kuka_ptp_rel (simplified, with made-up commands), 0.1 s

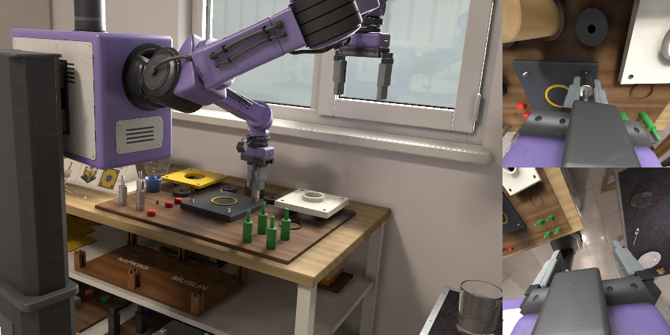R joints 161 65 35 99 -22 -123 66, 450 -401 418, 0 0 -100, 0 -100 0, 94. L joints 93 -9 40 41 -26 -73 55, 611 11 87, 1 0 -100, -4 -100 0, 24. Torso joints 823. Base. Camera -537 -947 515, 74 63 -24, 66 -75 4

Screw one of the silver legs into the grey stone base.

R: PTP_REL {A1 0.01, A2 -0.05, A3 0.01, A4 -0.02, A5 0.05, A6 -0.02, A7 0.02}
L: PTP_REL {A1 -0.53, A2 0.57, A3 2.10, A4 0.22, A5 -2.65, A6 -0.69, A7 -11.10}
L: GRIP(0.0)
